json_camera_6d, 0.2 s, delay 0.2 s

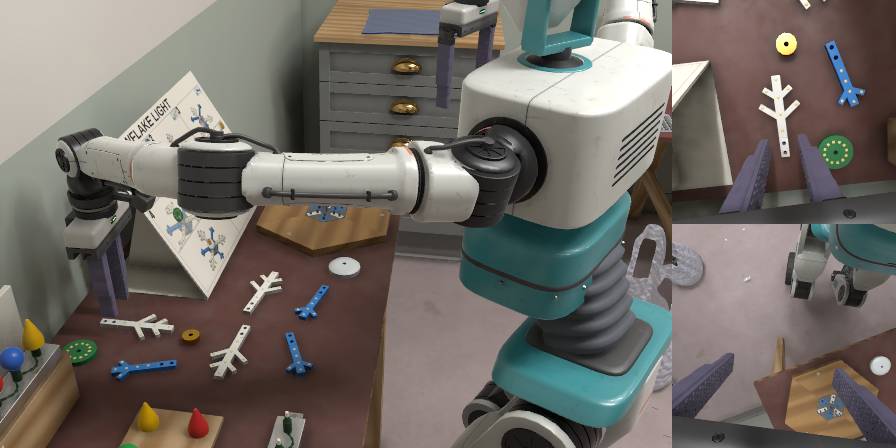R 239 -252 1326, 0 86 51, -63 39 -67, 128. L -355 123 1124, 1 86 50, -12 50 -86, 36. Base. Camera 1529, 0 -86 -51
{"right": {"position": [0.239, -0.252, 1.326], "rotation": [0.774, 0.321, -0.545, -0.633, 0.393, -0.667], "gripper": 0.128}, "left": {"position": [-0.355, 0.123, 1.124], "rotation": [0.992, 0.058, -0.111, -0.125, 0.501, -0.856], "gripper": 0.036}, "base": [0.000, 0.000, 0.000]}

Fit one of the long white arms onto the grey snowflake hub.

{"right": {"position": [0.239, -0.252, 1.326], "rotation": [0.774, 0.321, -0.545, -0.633, 0.393, -0.667], "gripper": 0.128}, "left": {"position": [-0.356, 0.134, 1.130], "rotation": [0.993, 0.062, -0.103, -0.120, 0.509, -0.852], "gripper": 0.036}, "base": [0.000, 0.000, 0.000]}
